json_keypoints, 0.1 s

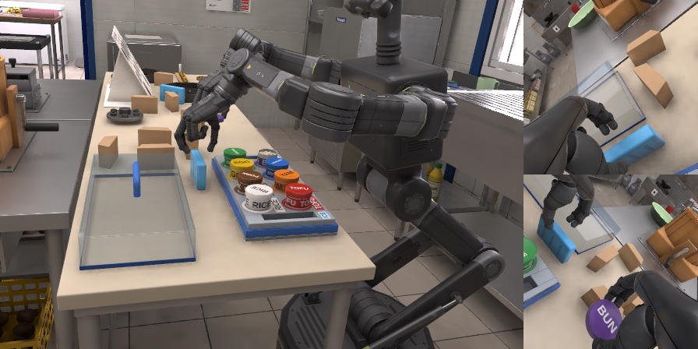R 490 -160 119, 0 0 -100, 94 34 0, 49, tips 15 13 124, 24 78 125, 6 77 125, -10 43 55, -22 42 51. L 561 41 94, 0 0 -100, -100 -2 0, 42, tips 15 -18 124, 24 -75 125, 7 -75 125, -10 -40 66, -22 -39 60. Base. Camera 725 1094 457, -28 -89 -37, -96 27 8
{"right": {"points": [490.1, -160.2, 238.5, 457.1, -171.9, 118.6, 522.4, -148.3, 118.4], "thumb": [15.0, 13.0, 124.4], "index": [24.1, 77.8, 125.4], "middle": [5.5, 76.9, 125.0], "ring": [-10.4, 43.4, 55.5], "little": [-21.8, 41.9, 50.6]}, "left": {"points": [561.0, 40.2, 213.6, 529.6, 40.0, 93.6, 592.1, 41.4, 93.6], "thumb": [14.8, -17.5, 124.4], "index": [23.8, -74.9, 125.3], "middle": [6.7, -75.1, 125.2], "ring": [-9.7, -40.3, 65.7], "little": [-21.6, -38.6, 59.6]}, "base": [0.0, 0.0, 0.000]}

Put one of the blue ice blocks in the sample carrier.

{"right": {"points": [490.0, -160.2, 238.6, 463.8, -169.4, 118.7, 515.5, -150.8, 118.5], "thumb": [18.8, 53.6, 112.8], "index": [21.9, 56.7, 121.1], "middle": [5.9, 57.1, 118.9], "ring": [-10.2, 42.9, 55.5], "little": [-21.4, 41.8, 50.5]}, "left": {"points": [560.7, 40.2, 189.5, 530.8, 39.9, 69.5, 590.5, 41.3, 69.5], "thumb": [14.9, -18.9, 124.3], "index": [23.8, -72.4, 125.3], "middle": [6.3, -73.2, 125.1], "ring": [-9.7, -40.3, 66.7], "little": [-21.3, -39.1, 59.3]}, "base": [0.0, 0.2, 0.000]}
